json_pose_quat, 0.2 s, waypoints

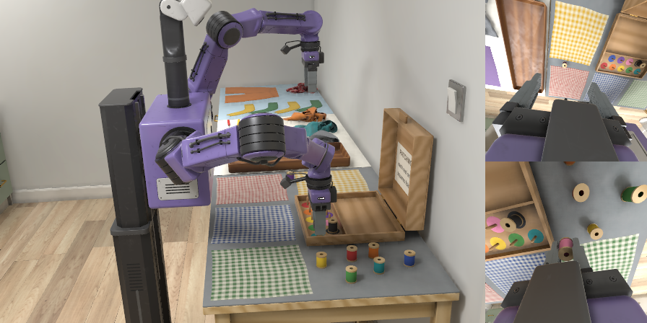R 421 -170 81, 1 0 -100, -1 -100 0, 26. L 469 368 358, 0 0 -100, 0 -100 0, 94. Base. Camera 230 -1493 762, -1 94 -34, 100 -1 -5
{"right": {"position": [0.421, -0.170, 0.081], "rotation": [0.000, -1.000, 0.005, -0.005], "gripper": 0.026}, "left": {"position": [0.469, 0.368, 0.358], "rotation": [0.000, -1.000, 0.000, 0.000], "gripper": 0.094}, "base": [0.000, 0.000, 0.000]}

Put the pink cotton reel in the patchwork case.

{"right": {"position": [0.437, -0.122, 0.096], "rotation": [-0.001, -1.000, 0.004, -0.003], "gripper": 0.022}}
